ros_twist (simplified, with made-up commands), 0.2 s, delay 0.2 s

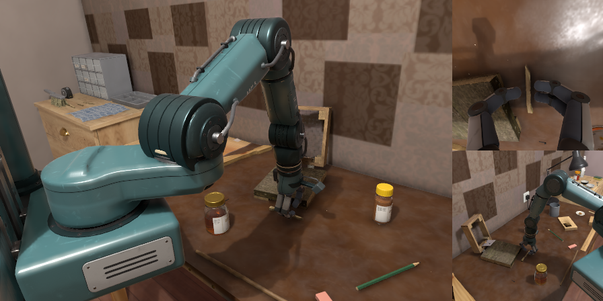R 497 130 20, 11 5 -99, -89 -43 -12, 17, tips 0 -16 108, 10 15 109, -10 15 109. Camera 77 -469 515, 35 85 -40, 91 -41 -8

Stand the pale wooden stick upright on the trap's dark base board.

twist: {linear: {x: 0.000, y: 0.004, z: -0.022}, angular: {x: 0.00, y: 0.00, z: 0.00}}
gripper: {position: 0.017}
thumb: {thumb_x: 0.000, thumb_y: 0.000, thumb_z: 0.000}
index: {index_x: 0.000, index_y: 0.000, index_z: 0.000}
middle: {middle_x: 0.000, middle_y: 0.000, middle_z: 0.000}
